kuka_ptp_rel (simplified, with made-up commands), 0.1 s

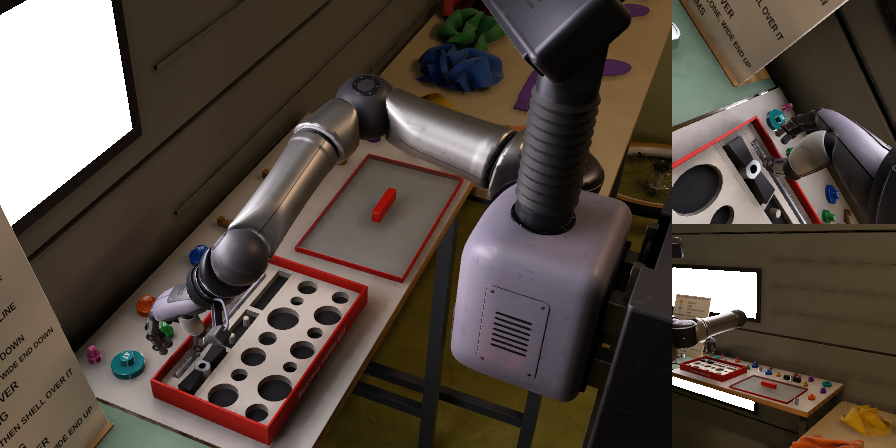R joints 98 11 74 101 57 71 -94, 476 124 60, 1 -5 -100, 97 23 0, 30, tips 13 18 104, 20 62 106, 5 60 105, -9 34 55. Torso joints 807. Base. Camera -87 762 914, 36 -70 -61, -89 -46 0

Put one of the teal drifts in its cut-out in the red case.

PTP_REL {A1 -0.74, A2 -1.23, A3 0.11, A4 -4.85, A5 1.41, A6 -2.78, A7 -4.42}
GRIP(29.4)
